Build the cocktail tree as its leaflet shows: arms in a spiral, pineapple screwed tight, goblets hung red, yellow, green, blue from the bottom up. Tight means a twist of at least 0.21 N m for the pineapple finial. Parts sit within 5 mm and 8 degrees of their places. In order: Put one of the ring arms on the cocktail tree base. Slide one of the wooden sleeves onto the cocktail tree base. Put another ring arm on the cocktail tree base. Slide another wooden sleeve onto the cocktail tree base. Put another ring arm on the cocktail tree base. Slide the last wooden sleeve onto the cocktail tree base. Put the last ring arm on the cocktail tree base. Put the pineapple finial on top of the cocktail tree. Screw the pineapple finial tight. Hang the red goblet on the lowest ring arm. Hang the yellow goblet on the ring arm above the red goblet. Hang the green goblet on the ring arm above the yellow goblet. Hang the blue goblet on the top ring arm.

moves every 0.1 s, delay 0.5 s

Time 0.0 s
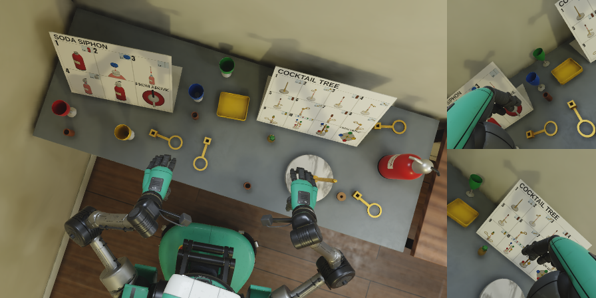C586 R553772237500600499517501599096t515488623i521606624m504606625r487607622l472604602e591785173 L459766246500600500482500402096t515512623i521394624m504394625r487393622l472396602e394775209

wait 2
R498500500500500501500
R496500500500499502500
R494500500501498504500e502498497
R491500500501497506500e505499493 L500499499
R489500500501497508500e505499493 L500499499
R486500500501496510500e504501495
R483500499501496512500e505499493
R480499498500495514500e506499491
R478497495500495517500e506499491
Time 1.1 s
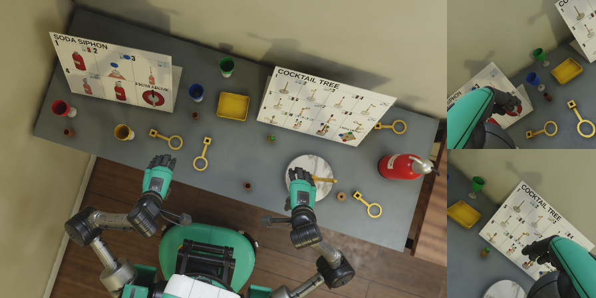C586 R551772237496600500515501599096t515488623i521606624m504606625r487607622l472604602e592785172 L459766246500600500482500402096t515512623i521394624m504394625r487393622l472396602e394775209

R476495494499495520500e507501490
R475493492498496523500e508501488
R473489491497496526500e509500486
R473485489495497528500e509499485
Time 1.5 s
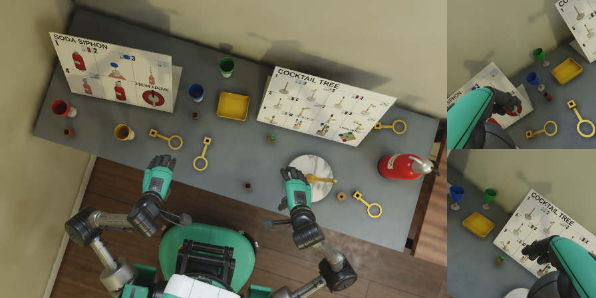C586 R544772237481598500510502600096t515488623i521606624m504606625r487607622l472604602e594784169 L459766246500600500482500402096t515512623i521394624m504394625r487393622l472396602e394775209

R474481487493498531500e510500485
R476474486491499534500e510500483
R480468485489500537500e509502481 Le499499499
R486461486487501540500e508502480
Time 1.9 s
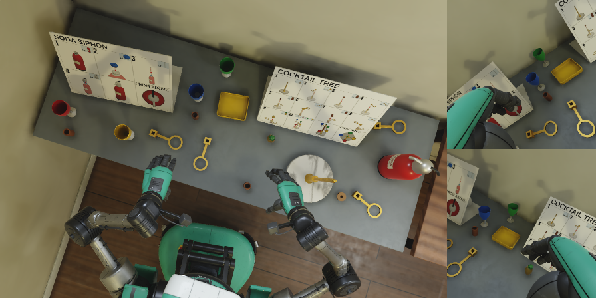C586 R533769234454589496502505600096t515488623i521606624m504606625r487607622l472604602e597784164 L459766246500600500482500402096t515512623i521394624m504394625r487393622l472396602e394775209

R494457489485502543500e509505479
R504451493483503546500e509505477
R515449498480504548500e508504477
R528447502477505550500e508506476
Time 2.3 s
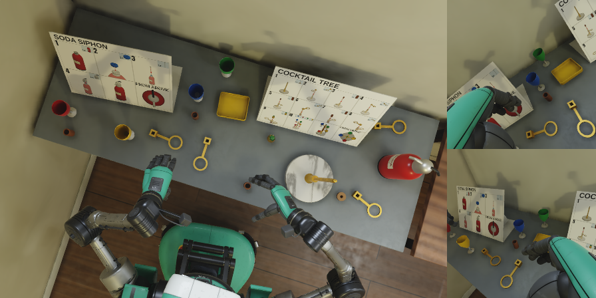C586 R521759229420559487495515599096t515488623i521606624m504606625r487607622l472604602e600784158 L459766246500600500482500402096t515512623i521394624m504394625r487393622l472396602e394775209

R540449508475505552500e507507477
R551454516474506554500e506507477
R554462521474507553500e504504482
R544472522477508548500e502502490
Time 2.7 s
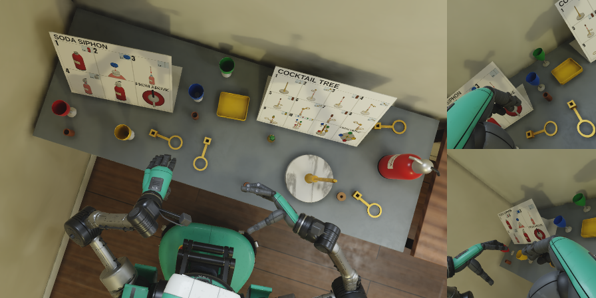C586 R519739225401499483484531594096t515488623i521606624m504606625r487607622l472604602e603786149 L459766246500600500482500402096t515512623i521394624m504394625r487393622l472396602e394775209

R526480519482508541500
R509486516486508534500
R499492512488507529500
R493500512488507527500
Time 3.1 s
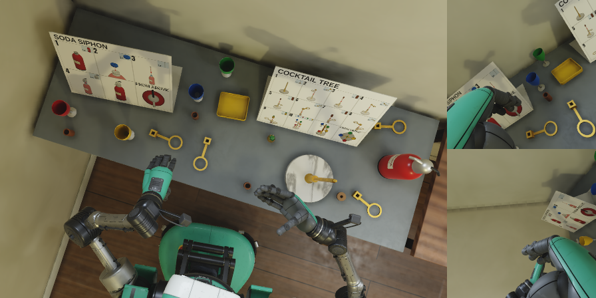C586 R537716230429430504463543582096t515488623i521606624m504606625r487607622l472604602e606788141 L459766246500600500482500402096t515512623i521394624m504394625r487393622l472396602e394775209

R488511516485507526500
R484526524479506525500
R482537530472506524500
R487534530469507525500
